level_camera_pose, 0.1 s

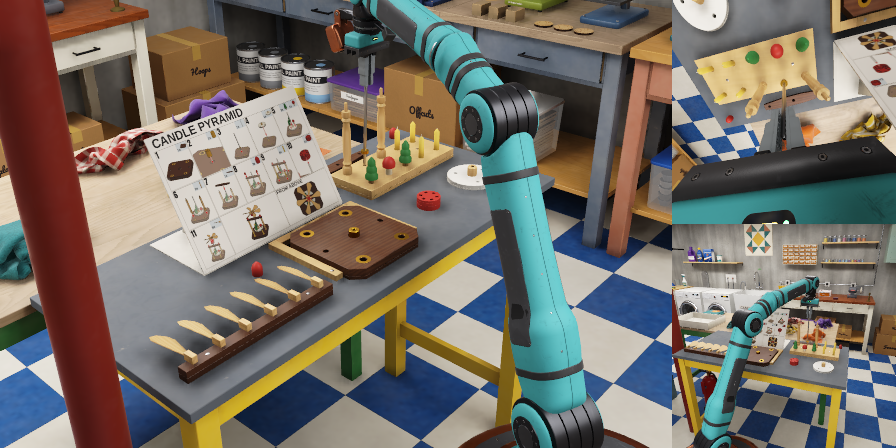R 55 653 1898, -3 100 0, -68 -2 -73, 7. Base. Camera 904, -1 48 88, 100 3 0
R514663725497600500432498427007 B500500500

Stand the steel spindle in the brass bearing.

R514655724497600500432498427000
